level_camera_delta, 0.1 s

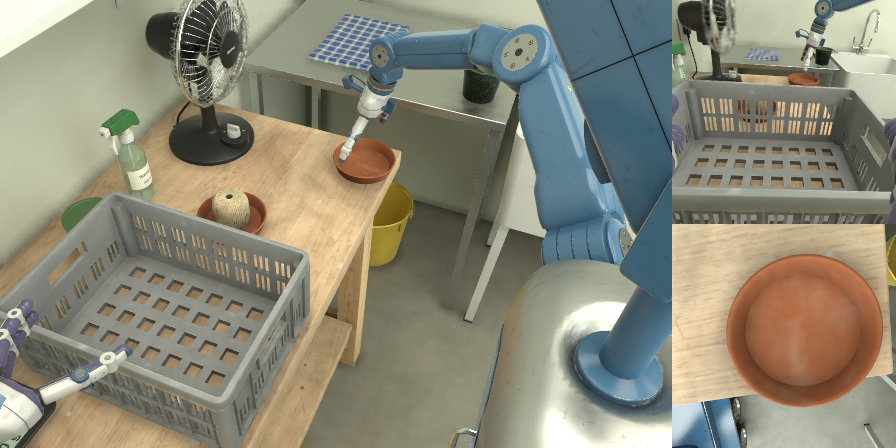R 78 799 1072, -21 97 10, 48 1 88, 126, tips 0 -91 135, 12 90 137, -12 91 137. L -316 623 417, 40 8 91, 92 -2 -40, 126, tips 0 75 145, 12 -74 147, -12 -74 147. Camera 893, 2 71 71, 100 -3 0

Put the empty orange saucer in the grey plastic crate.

R512539511499500497500t500500501i500500500m500500500 L500500500500500500500
